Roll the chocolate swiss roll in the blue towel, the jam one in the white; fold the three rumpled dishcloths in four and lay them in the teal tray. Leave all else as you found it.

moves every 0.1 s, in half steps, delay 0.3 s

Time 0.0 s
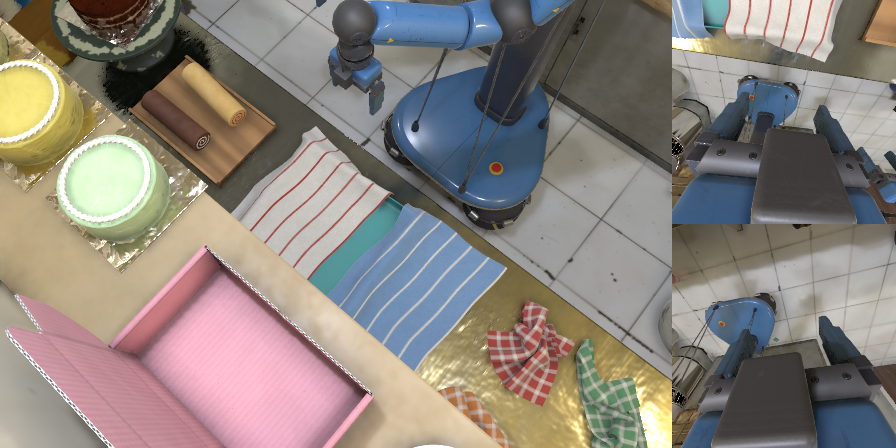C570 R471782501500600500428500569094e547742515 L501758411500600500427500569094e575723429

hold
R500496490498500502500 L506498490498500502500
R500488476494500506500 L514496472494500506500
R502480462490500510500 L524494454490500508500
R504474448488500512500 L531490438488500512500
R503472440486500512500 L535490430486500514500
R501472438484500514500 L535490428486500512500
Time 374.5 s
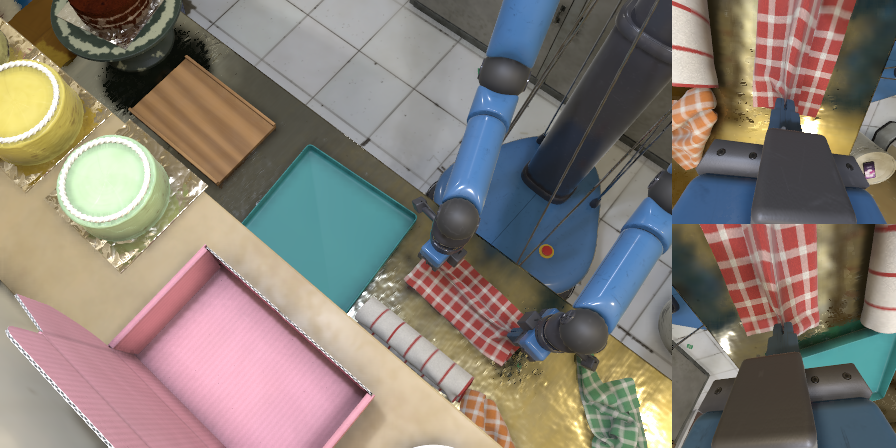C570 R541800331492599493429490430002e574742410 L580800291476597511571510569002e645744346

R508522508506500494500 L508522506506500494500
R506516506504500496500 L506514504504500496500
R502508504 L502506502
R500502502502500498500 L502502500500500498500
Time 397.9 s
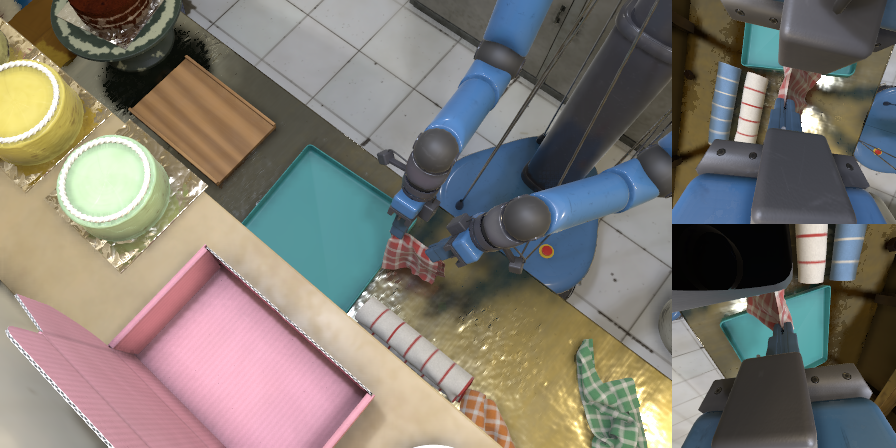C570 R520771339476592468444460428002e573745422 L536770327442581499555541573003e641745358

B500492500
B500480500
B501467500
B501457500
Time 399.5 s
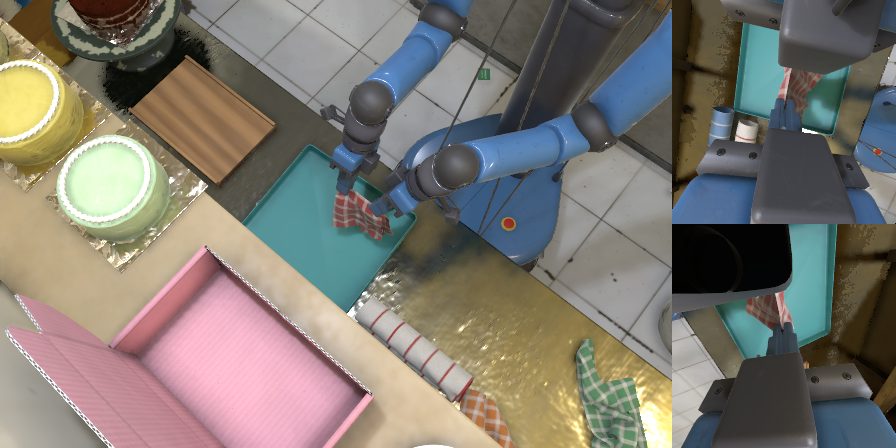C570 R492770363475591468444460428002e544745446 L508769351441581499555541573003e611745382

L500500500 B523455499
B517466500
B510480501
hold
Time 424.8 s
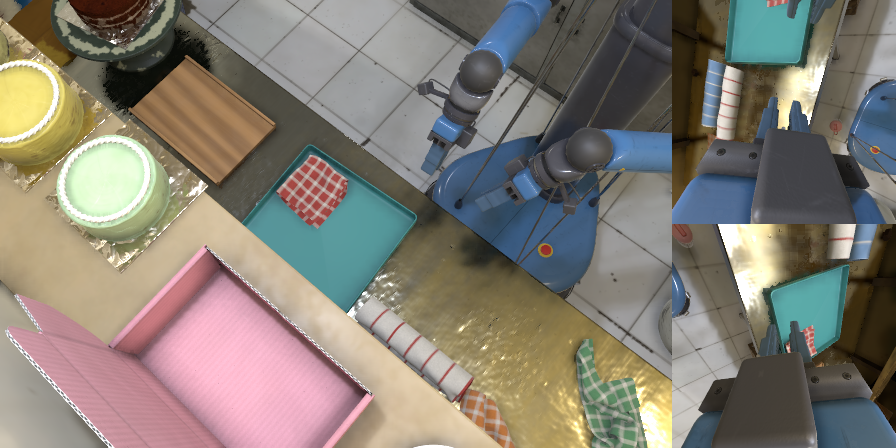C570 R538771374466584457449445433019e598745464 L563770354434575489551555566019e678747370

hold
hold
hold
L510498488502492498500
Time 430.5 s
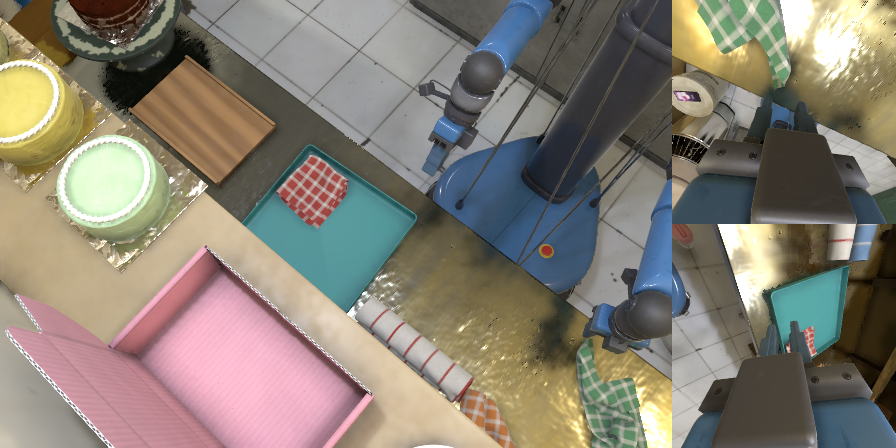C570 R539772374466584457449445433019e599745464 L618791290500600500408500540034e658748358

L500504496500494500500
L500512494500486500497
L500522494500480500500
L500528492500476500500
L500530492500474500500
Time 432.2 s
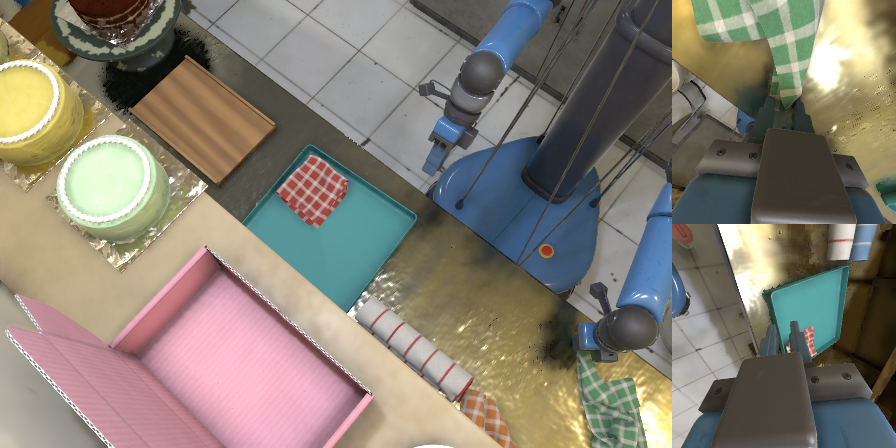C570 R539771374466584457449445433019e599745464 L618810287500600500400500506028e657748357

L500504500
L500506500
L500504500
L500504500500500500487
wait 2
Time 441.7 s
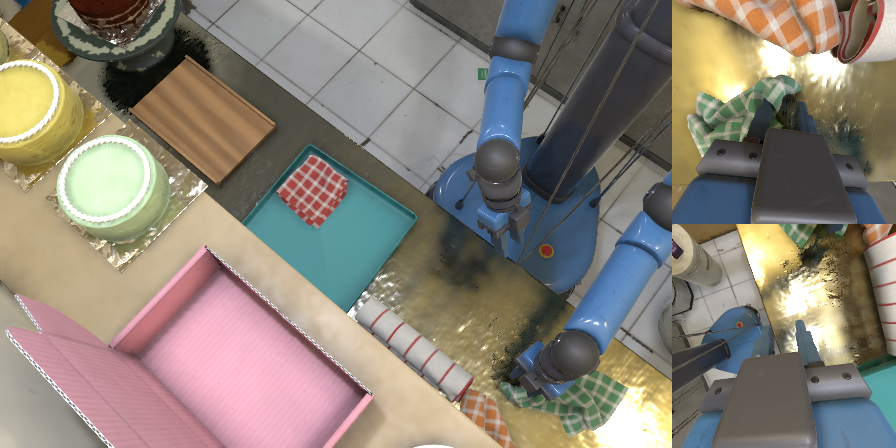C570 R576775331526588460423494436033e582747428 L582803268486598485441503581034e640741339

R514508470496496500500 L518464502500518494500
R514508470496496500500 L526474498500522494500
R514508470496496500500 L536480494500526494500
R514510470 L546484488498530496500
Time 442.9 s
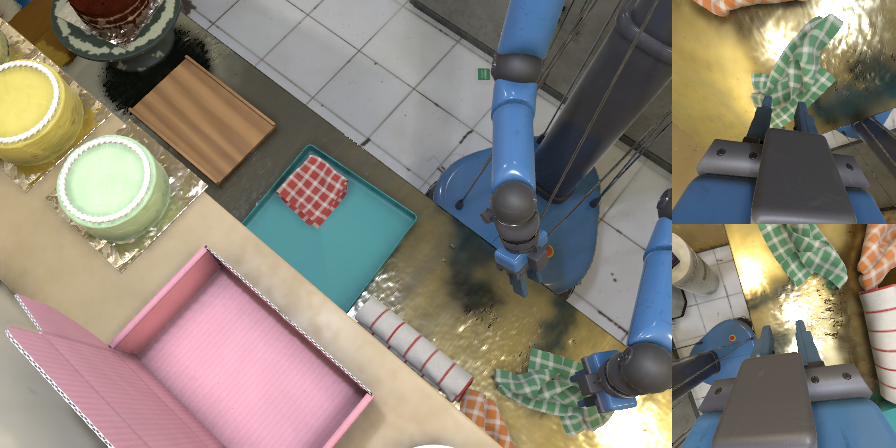C570 R584781312528586457427489432033e581744415 L605784262490599491488508599034e647742337

R512510472498498500500 L540500492500530496500
R512510472496498500500 L536502494500530496500
R512512472 L534504494500530496500
R512510470498498500500 L534506496500530494500
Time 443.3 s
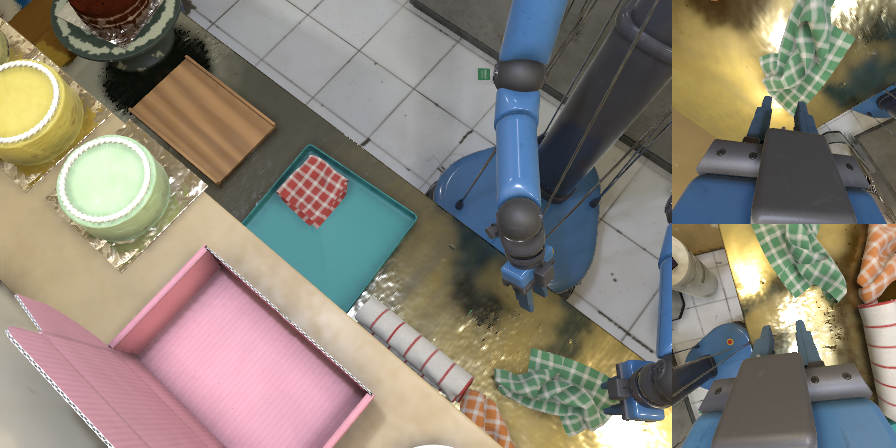C570 R587783305528585456428488431033e581742410 L617783259492599491511510599034e651742336

R512510470 L532506496500530494500
R512512472498498500500 L530510496500528496500
R512512472498498500500 L528510496500528496500
R512510472498498500500 L524510498500528496500
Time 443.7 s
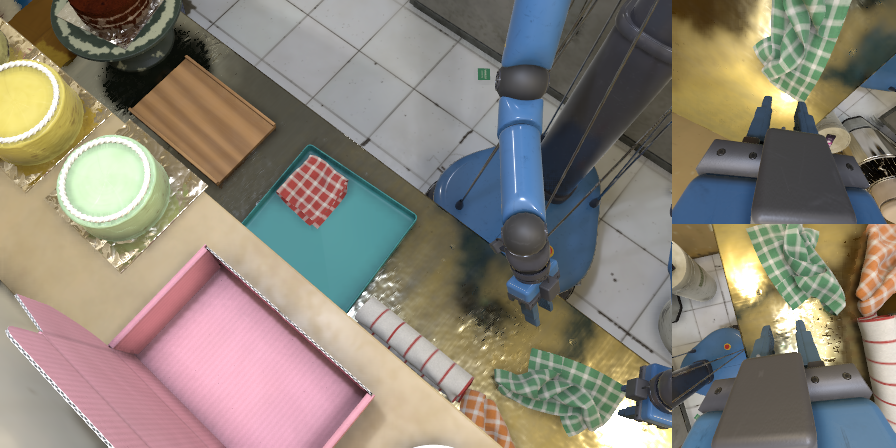C570 R590786298529584455429487430033e581740404 L625784257493600493534509594034e653742336

R510508478498498502500 L520510500500524496500
R506506482 L516510502500518498500
R504506488498500500500 L510508502500512498500
R504502494 L504504500500506500500
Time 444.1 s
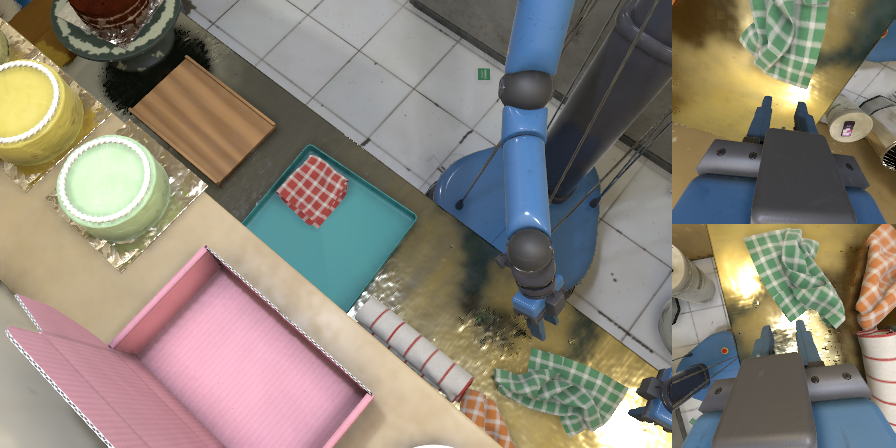C570 R592789292530584455431486429033e582737398 L631786256495600495554507584034e655742335

hold
L500498500
hold
hold
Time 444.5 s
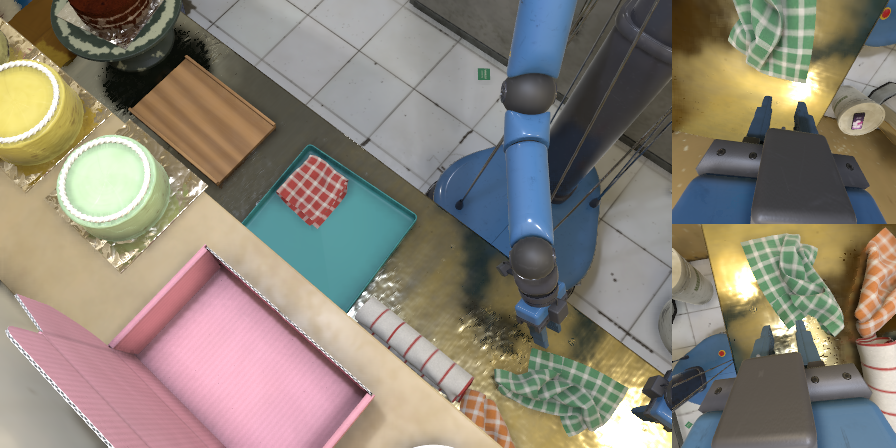C570 R593790289530584454431485429033e582736396 L634788256496600495562506578034e655742336

hold
L496508506500500498500
L494520512502498498500
L492530518504494498500
L490538520504494496500
L490542518504494496500
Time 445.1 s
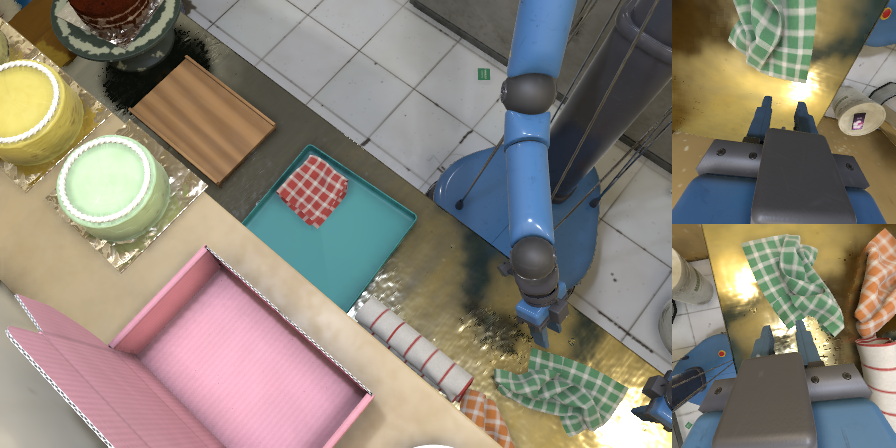C570 R594790289530583454431485429033e582736396 L633789257496600495562506578034e655743336

L492542514504492498500
L496542508504494498500
L498542506502496498500
L500538502500496498500
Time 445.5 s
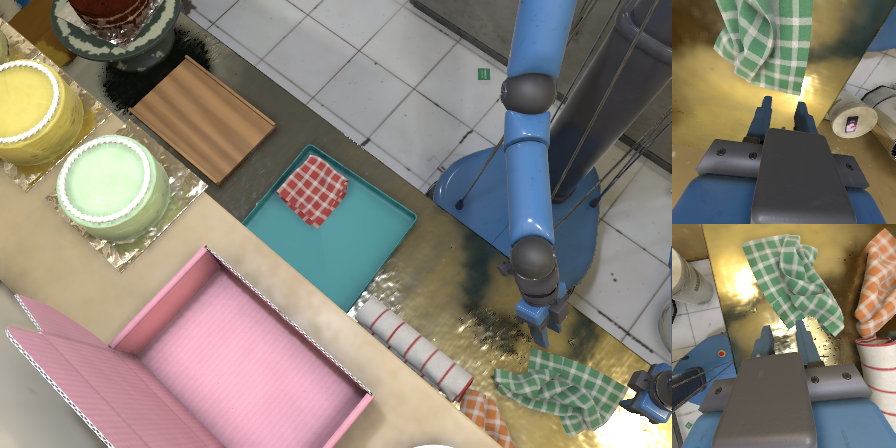C570 R593790289530583454431485429033e582736396 L631797261499600498559502581034e655743338

L500536502
L500528500500500500500
L500520500
hold
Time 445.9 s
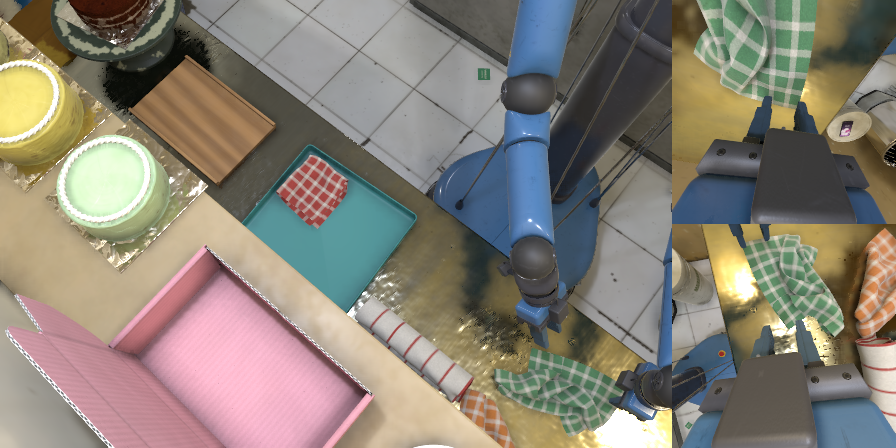C570 R593790289530583454431485429033e582736396 L631806262500600500555500583034e654743338

hold
hold
hold
L500502500
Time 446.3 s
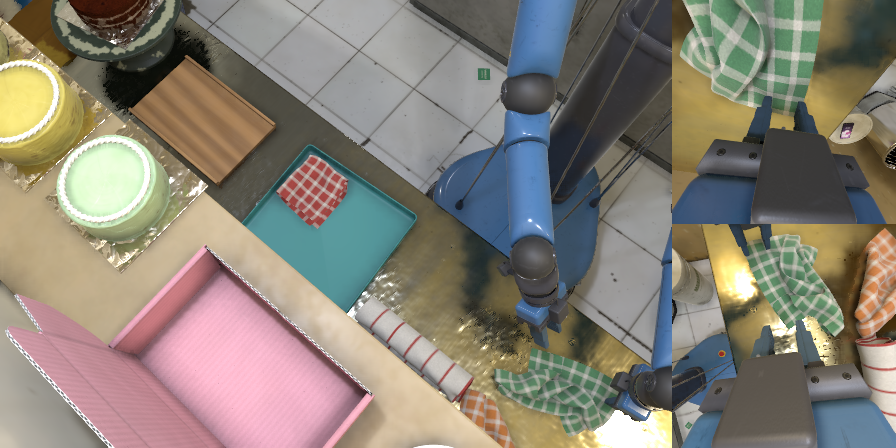C570 R593790289530583454431485429033e582736396 L631811262500600500555500583034e654743338

L500504500
L500504500
L500506502
L500504502500500500484
L500502502
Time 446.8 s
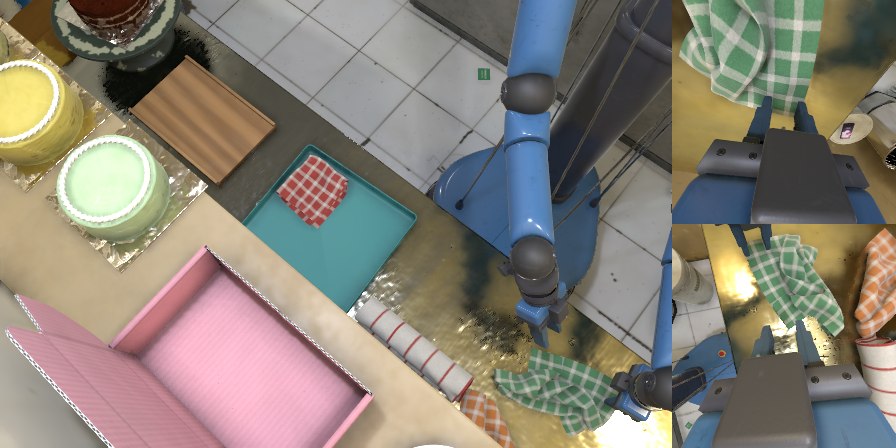C570 R593790289530583454431485429033e582736396 L631811262500600500555500583034e654743338

L502504500
hold
L500504502
L500506502
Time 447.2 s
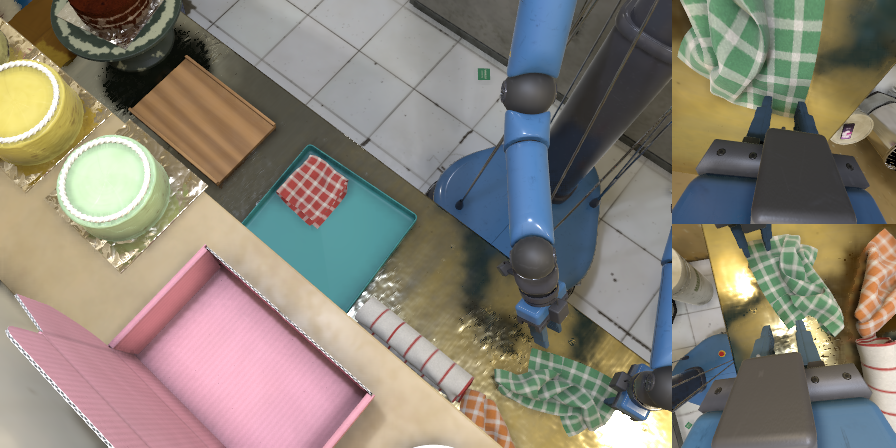C570 R593790289530583454431485429033e582736396 L631812262500600500555500583034e654743338

hold
hold
L500504502
hold
hold
L500506502
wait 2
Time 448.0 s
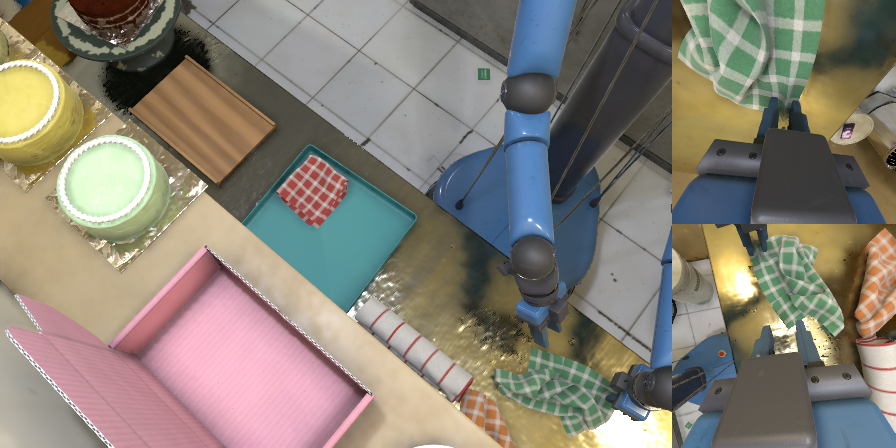C570 R593790289530583454431485429033e582736396 L631812262500600500555500583018e654743338

hold
L500504502
hold
hold
L500506502
hold
hold
L500504502
hold
L500506502
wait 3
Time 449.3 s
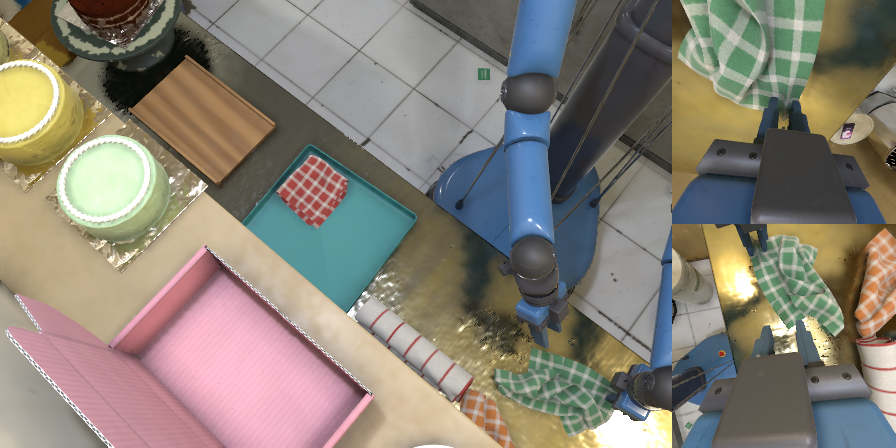C570 R593790289530583454431485429033e582736396 L631812262500600500555500583018e654743338

hold
L500504502
hold
hold
L500506502
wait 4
L500504502
hold
hold
L500506502
hold
hold
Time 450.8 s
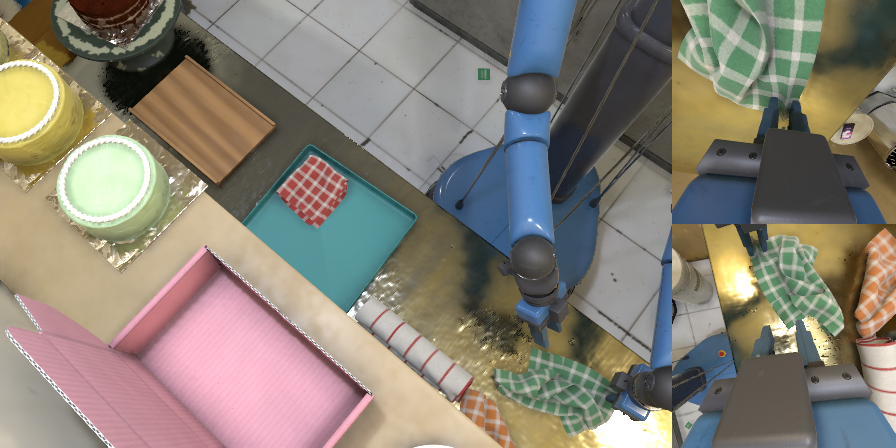C570 R594790289530583454431485429033e582736396 L631812262500600500555500583018e654743338

hold
hold
L500504502
hold
hold
L500506502
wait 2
L500504502502500500491
L500506502502500500491
L500506500500500500491
hold
L500504502
L502504502502500500495
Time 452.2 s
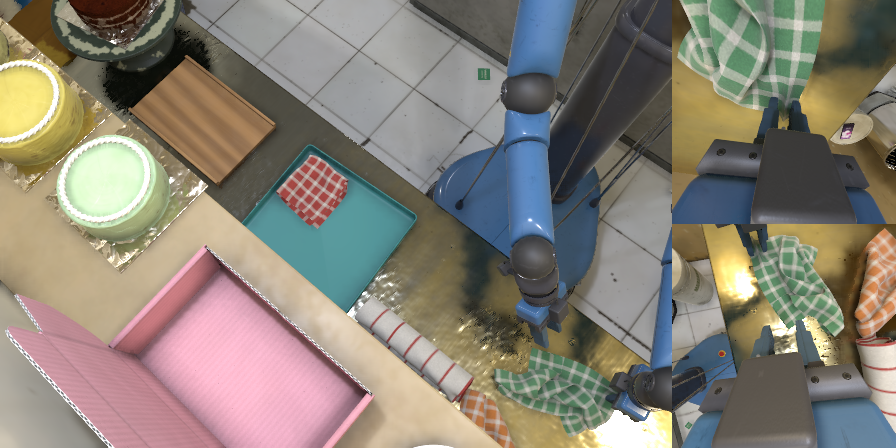C570 R593790289530583454431485429033e582736396 L631812262500600500555500583018e654743337

hold
L500506500500500500500
hold
hold
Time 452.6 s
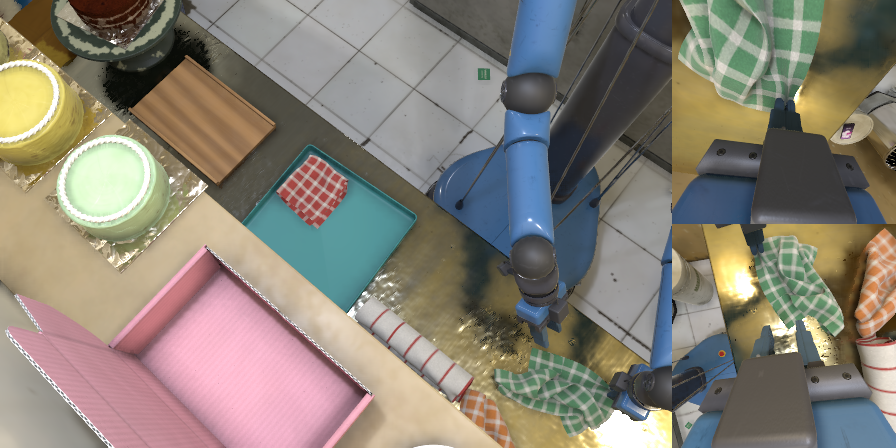C570 R593790289530583454431485429033e582736396 L631812262500600500555500583003e654743337

hold
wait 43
R494496506500498500500 L500490502500500502500
R486492514498496498500 L500474502498500502500
R480488524496496498500 L496456502494500504500
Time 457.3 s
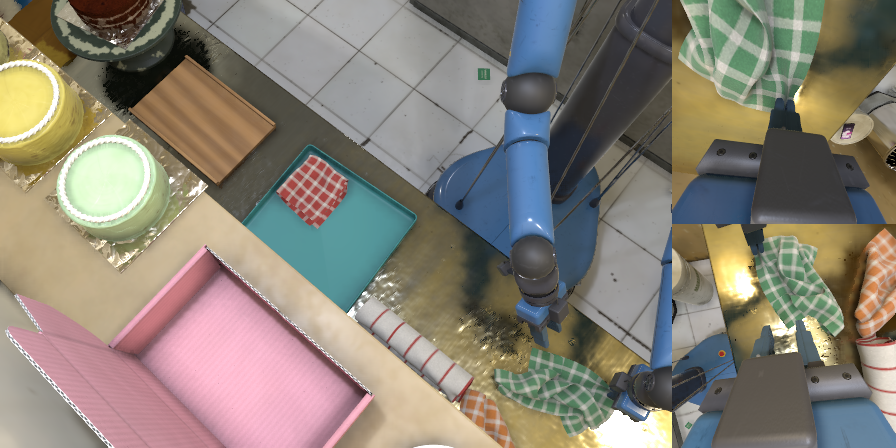C570 R593790289530583454431485429033e582736396 L631812262500600500555500583003e654743337

R476486532496496498500 L494442504492500504500
R474484534496496498500 L494438504490500504500
R474484534496496498500 L492438504488502506500
R476486532496496498500 L488440506486502506500
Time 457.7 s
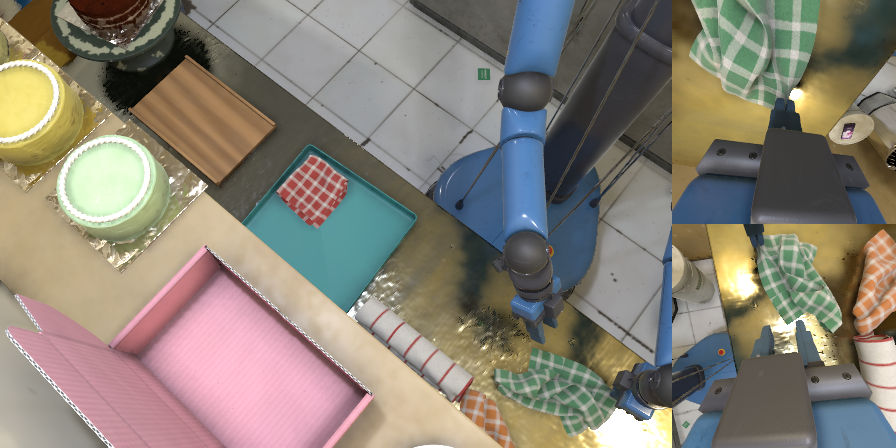C570 R591788292531583453432485428033e581738399 L630807262498600498555503583003e655744340

R476488530496496498500 L488442510486502506500
R474488532496496498500 L486442512484502506500
R474488532496500496503 L484440514484502506500
R474488534496502496500 L482442516484502506500
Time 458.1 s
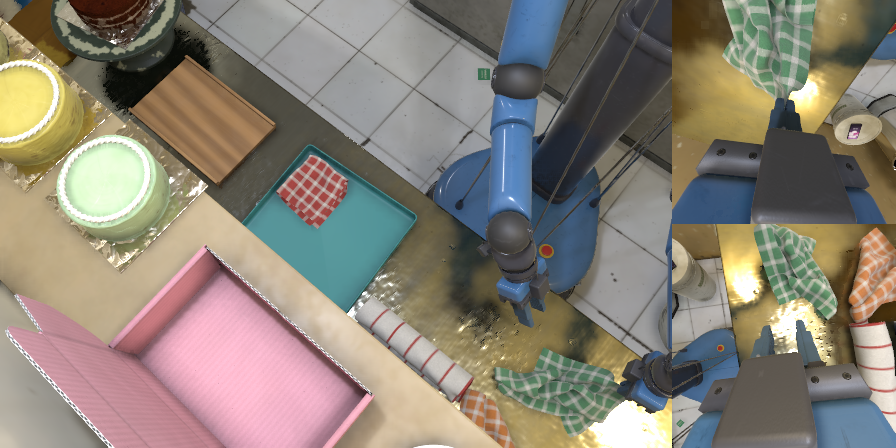C570 R585785300534580451434483427033e579741407 L628793263494599489556512582003e656745345

R474488534496504496504 L480442516484502506500
R474488532496504496500 L478444516484502506500
R476488532496504494500 L478446516484502506500
R474488532496504494500 L476448518484500506500
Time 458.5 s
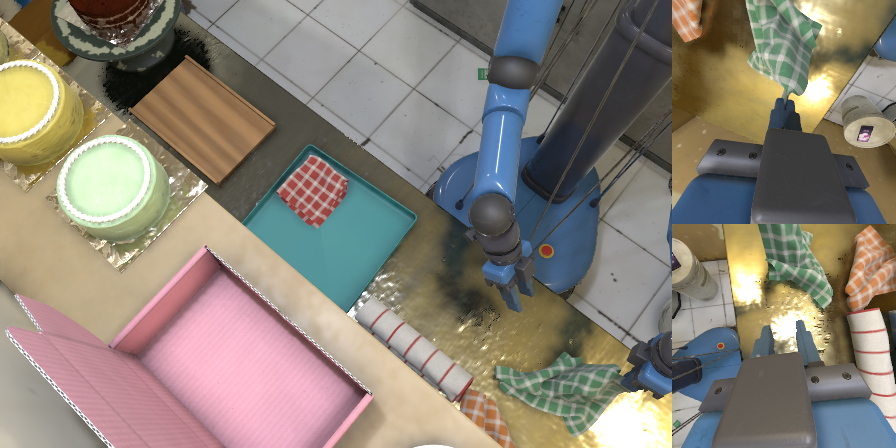C570 R580782307536578449434482427036e578744414 L625780266489597477556525579003e657747351

R474490532496504496500 L476448518484500508500
R474492534496504496503 L474450520484500508500
R474492534494504496504 L470450520484500506500
R474492532494504494500 L468450522484500506500
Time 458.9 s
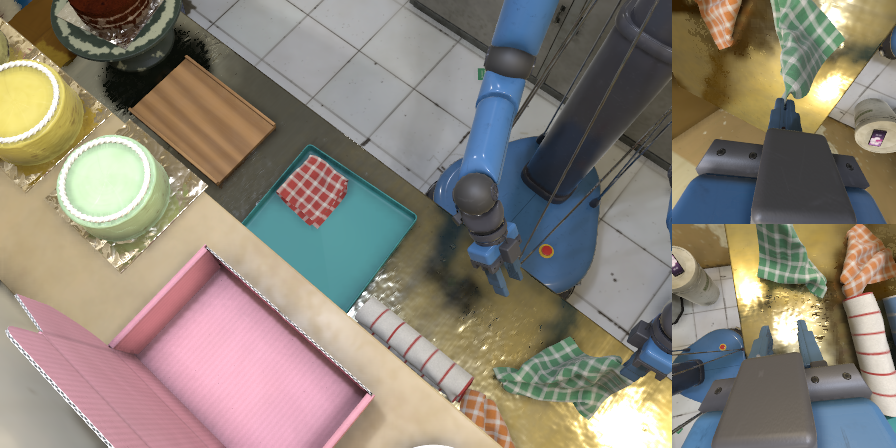C570 R574779314537575445431483429037e578746421 L620768270485592465555537575003e658748356

R474492532496504494504 L468452524484502506500
R474494534496504494500 L466454526484502506500
R474496534496504494503 L464454526484500508500
R474494532496504496500 L462456528484500508500
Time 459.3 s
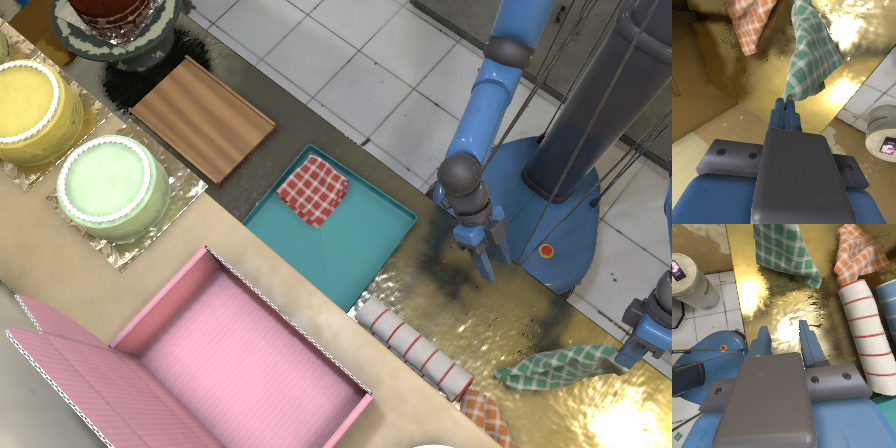C570 R568778321538571441429482432041e579747428 L614756275480587454553549569003e659748360

R474494534496504496504 L462458528484500506500
R474494534496504494500 L462460528484500506500
R472496534498506494504 L462464528486500506500
R472496532496506494500 L460466530488502506500
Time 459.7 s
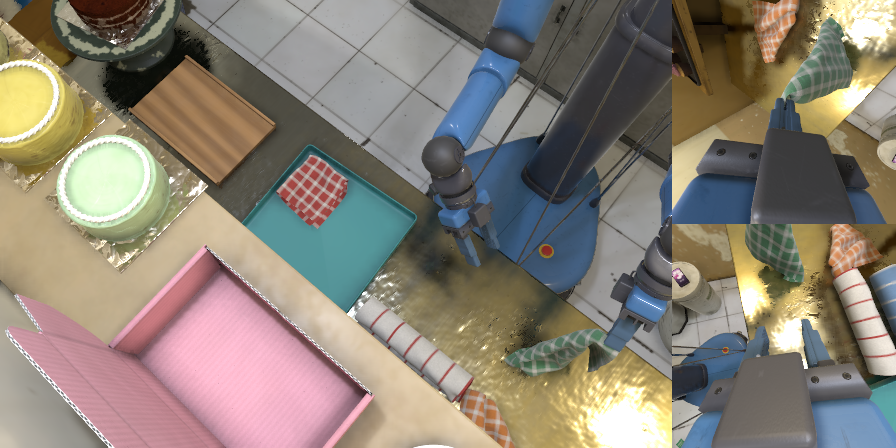C570 R562776329539568438426483435048e580748433 L606746281476579444551560562003e660748363

R474496532496504494504 L460466532490502506500
R474498534496504494500 L458470532490502506500
R474498534496506494500 L456470532490500506500
R476498534496508494500 L456472534492500506500
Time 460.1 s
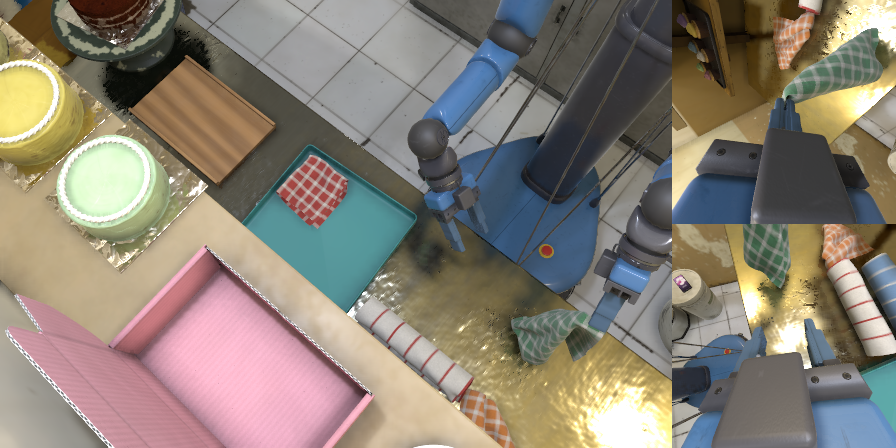C570 R556775336540564434423485439056e582748437 L597738287472571436548568555003e659748364

R476500536496508494500 L456474536492502506500
R478500534496508492500 L458476532492502506500
R482500528496508494500 L462480528492502504500
R486500522498506496500 L470486524
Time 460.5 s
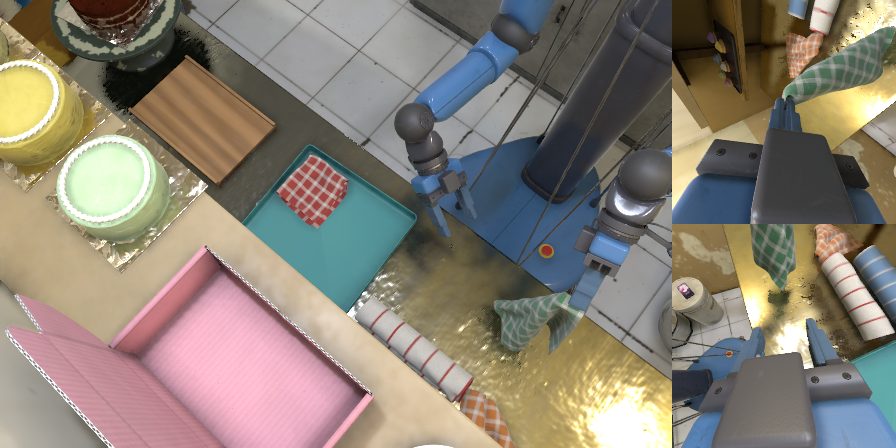C570 R551775344539560430419487443060e584749441 L588732295469565431545574550003e656748364

R490500516498504496500 L480490516496500502500
R496500508 L490496508
hold
hold
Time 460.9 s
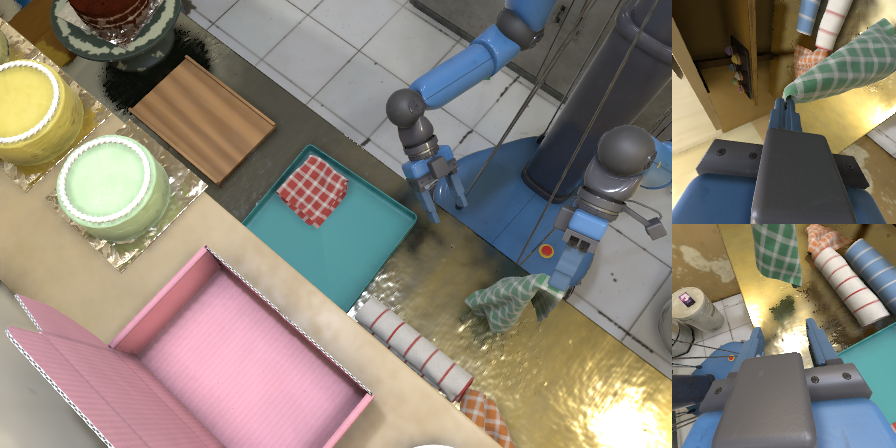C570 R547775351538556427416489448060e587749443 L580727301467561428544578545003e652748363

hold
hold
hold
hold
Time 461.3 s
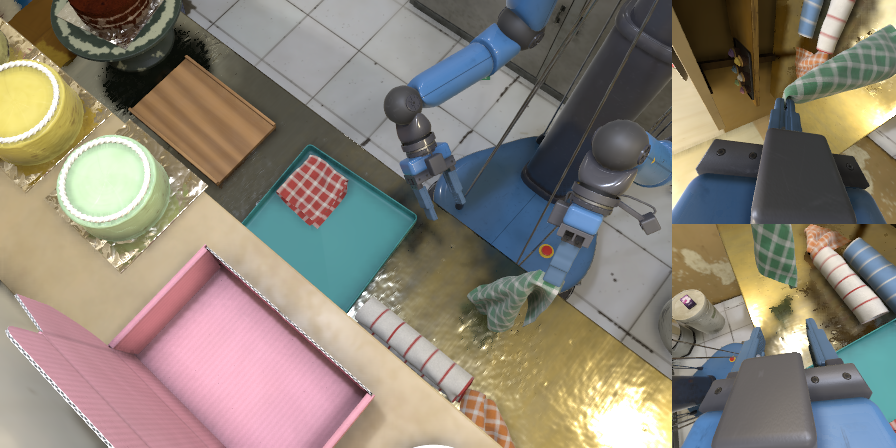C570 R546775352538555426415489448060e587749443 L578727302466560427543579545003e652748364

hold
hold
hold
hold
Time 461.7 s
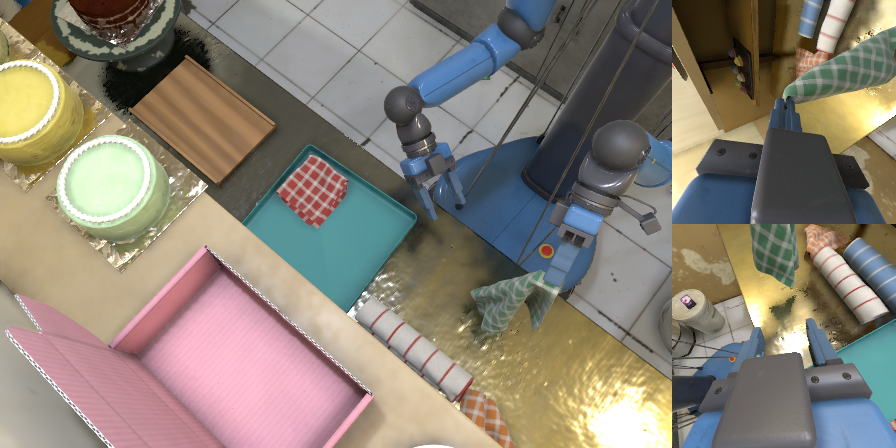C570 R546775352538555426415489448060e587749443 L578727302466560427543579545003e652748364

hold
hold
hold
hold
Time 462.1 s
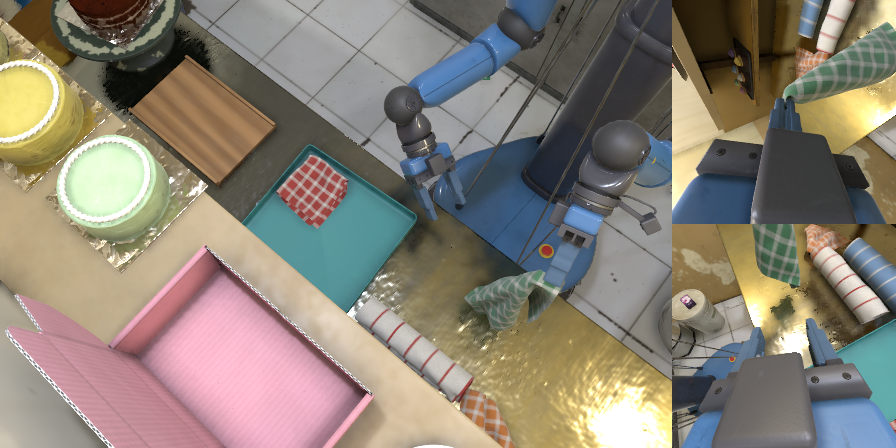C570 R546775352538555426415489448060e587749443 L578727302466560427543579545003e652748364

hold
hold
hold
hold
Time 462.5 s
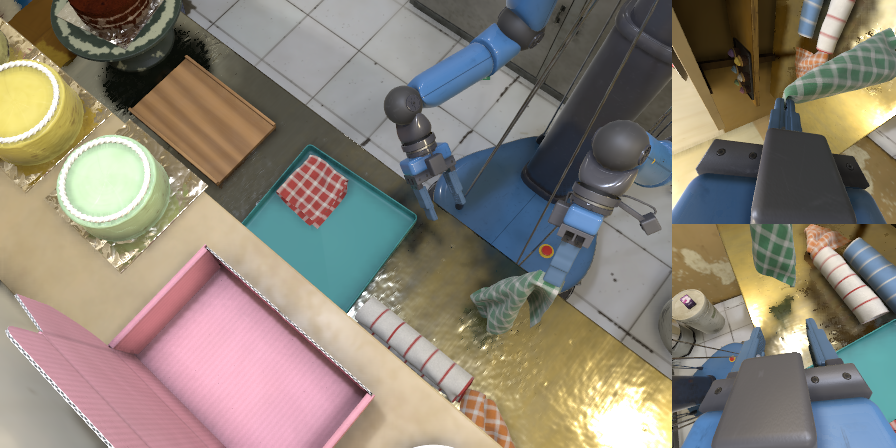C570 R546775352538555426415489448060e587749443 L578727302466560427543579545003e652748364

hold
hold
hold
hold
